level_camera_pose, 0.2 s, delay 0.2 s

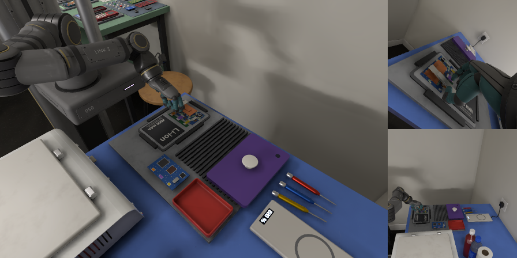R -78 472 545, 7 100 -7, 71 -10 -69, 9, tips 14 23 91, 15 54 92, 5 37 62. Base. Camera 501, -2 71 70, 100 3 0
R481618386507600493571490431009t500500500i500500500m500500500 B500500500

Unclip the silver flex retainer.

R481621386506600493571491430009t500501500
